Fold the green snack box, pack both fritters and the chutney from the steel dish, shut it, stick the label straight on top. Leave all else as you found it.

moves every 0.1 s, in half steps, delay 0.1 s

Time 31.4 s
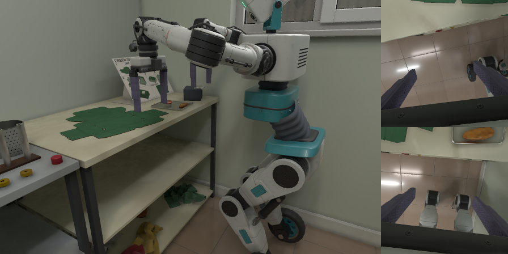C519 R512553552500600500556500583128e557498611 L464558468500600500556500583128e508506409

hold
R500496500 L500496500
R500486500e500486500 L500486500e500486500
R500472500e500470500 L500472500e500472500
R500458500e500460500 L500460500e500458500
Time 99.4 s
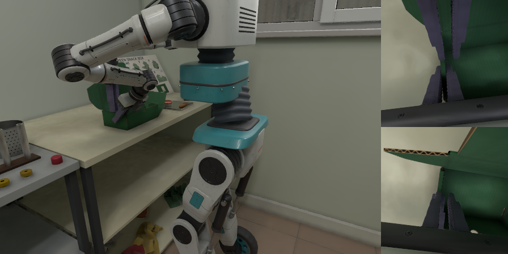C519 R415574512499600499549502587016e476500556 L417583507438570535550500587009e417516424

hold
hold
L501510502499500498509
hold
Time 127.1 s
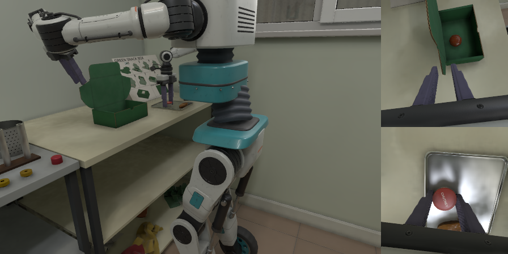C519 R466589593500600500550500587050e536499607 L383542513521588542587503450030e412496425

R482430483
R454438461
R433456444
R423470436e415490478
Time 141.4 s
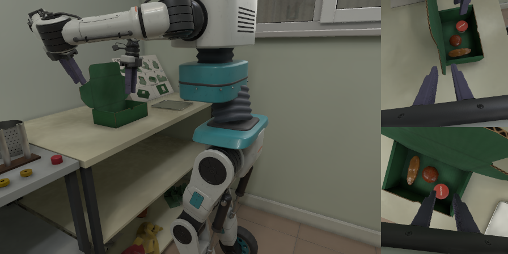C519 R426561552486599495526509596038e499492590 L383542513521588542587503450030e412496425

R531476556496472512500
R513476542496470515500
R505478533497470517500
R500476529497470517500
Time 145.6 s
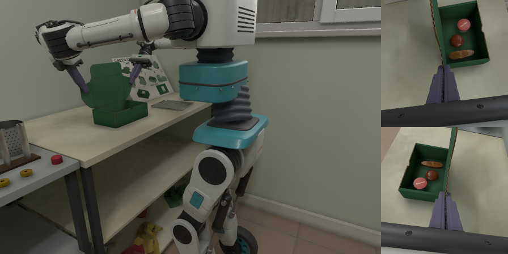C519 R418554577464572441414498551002e516504599 L384552518522588542587502451002e412501429

R510500491499530503500 L509500496503470501500
R512500489499534503500 L511500495503464501500e503502450
R514502488499536503500 L512500497503464501500e503496455
R513502487499536503500 L512500497504464502500
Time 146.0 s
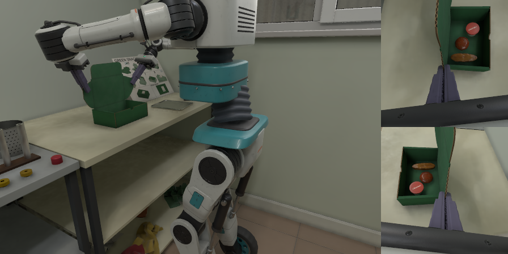C519 R421554575449571452429496570002e528505604 L387552517510588547596503473002e413502420

R512502485499536503500 L515500497504464502500
R512502485499536503500 L513500498504464502500
R512504485499534503500 L513500498506462501500
R510504483501534504500 L513500498507462503500
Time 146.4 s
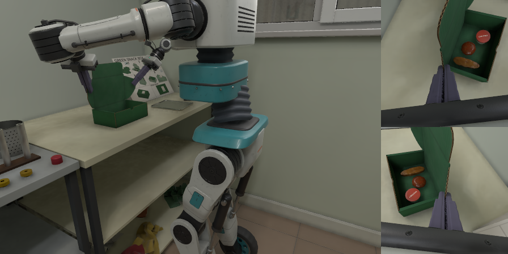C519 R423555572435569469451494587002e540503607 L390553516494586550600506501002e414502412

R510506483499536506500 L513500501507464503500
R510506483499534506500 L513502501507464503500
R508506483499534506500 L514502500507464503500
R503506483499536506500 L514502500508464502500
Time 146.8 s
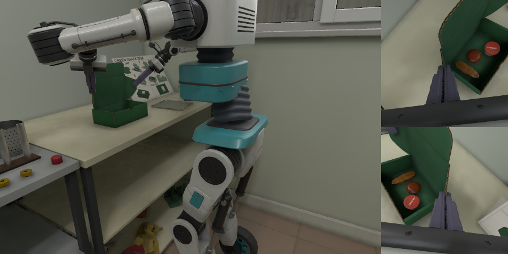C519 R426555568425565488477492597002e545504607 L393553516477584550595508529002e415503408

R502508484499534506500 L514504503508466502500
R502508484499534506500 L513504505509466503500
R503508483498534508500 L515504504509466503500
R502510484499534510500e463548477 L515504504512466504500e500516522
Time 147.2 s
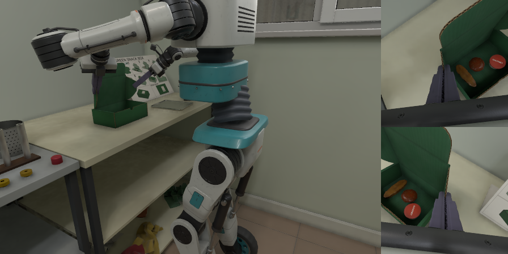C519 R427556565420560509506492600002e542513604 L396554516462580546583508555002e415506410

R500510483498534511500 L515506504512466504500
R500510483498532511500 L515506504512468504500
R502512484499532513500 L515506504515468504500
R502514484498532516500 L515508504516468506500
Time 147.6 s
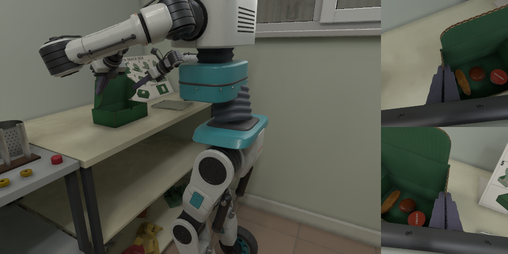C519 R427557561420552530532495595002e533525597 L399555517446574541565505575002e416511416

R500514486498530516500 L515510504517470508500
R502516484500528517500 L517510503517472508500
R504520485503522522500e484538458 L517514500519478514500
R509524489511510527500 L517520496520490523500
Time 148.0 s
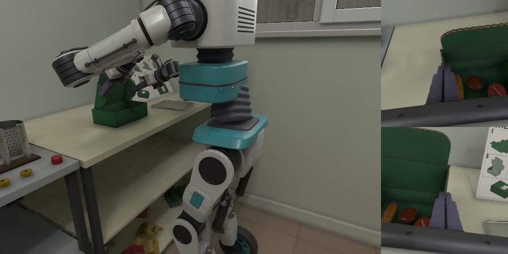C519 R428559557422540549554502584002e526538585 L402557517432564536546499589002e418519424

R512528492517500529500 L516524492517500529500
R513530494519498528500 L516524492517502532500e518532483
R511530495518498527500 L514524493516502530500
R508528494516498523500 L510522493513502527500
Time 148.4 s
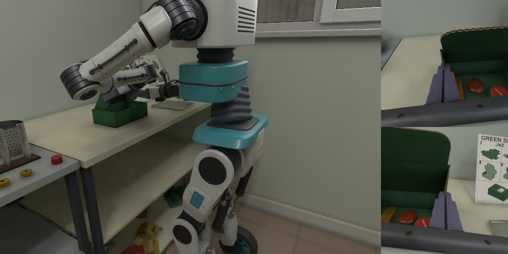C519 R431565556417514553554504584002e530544581 L406562516419542542545496589002e423528422

R506520494511498517500 L508514494511502519500
L503506498504502509500
R500504500502500499500
L499498503
